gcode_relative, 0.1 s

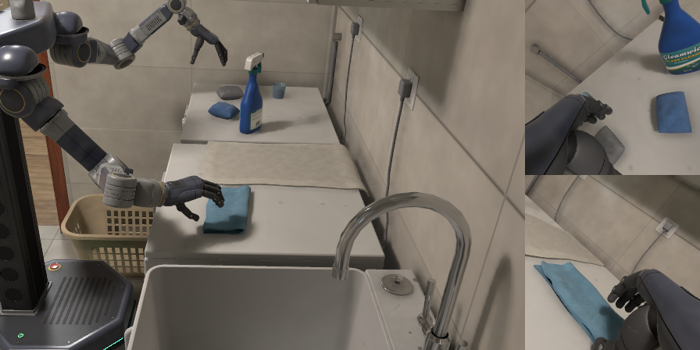R 553 -379 48, 50 26 -83, 74 38 56, 50, tips 14 14 124, 21 79 125, 4 79 125, -13 80 122, -28 82 109. L 516 446 178, 0 0 -100, -100 0 0, 96, tips 15 12 123, 21 -106 124, 4 -106 125, -13 -107 122, -28 -104 102. Camera 620 -1495 744, 6 88 -47, 100 -4 5

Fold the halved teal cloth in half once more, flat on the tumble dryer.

T1 G91 G1 X-0.5 Y1.7 Z2.3 A-0.3 B0.7 C-1.5 S48.1
T1 M100 (thumb) 0.9 3.3 0.0
T1 M100 (index) 0.0 -1.2 0.0
T1 M100 (ring) 0.0 -3.2 0.0
T1 M100 (little) -0.1 -3.2 0.0
